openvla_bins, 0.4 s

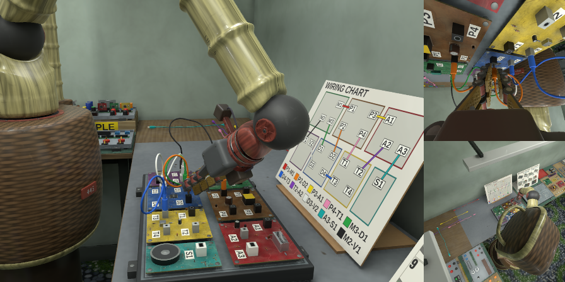R -39 89 722, -51 42 75, -79 13 -61, 10. Base. Camera 1160, 1 -97 -26

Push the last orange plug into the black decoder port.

128 135 130 128 128 128 1 128 128 128
